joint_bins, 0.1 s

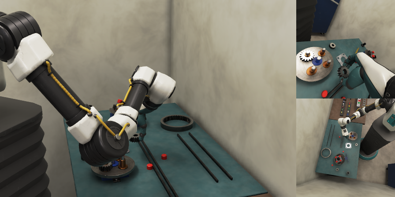R joints 9 34 107 71 -93 -57, 405 -278 953, 1 1 -100, 25 97 1, 35, tips 15 22 124, 24 72 125, 6 72 125, -10 42 56, -22 41 51. Torso joints 459. Base. Camera -608 -856 1491, 84 44 -33, 46 -89 -1

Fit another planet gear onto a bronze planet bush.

124 129 136 132 125 126 54 128 128 128 128 128 128 128 128 128 128 128 128 128 128 128 128 128 128 128
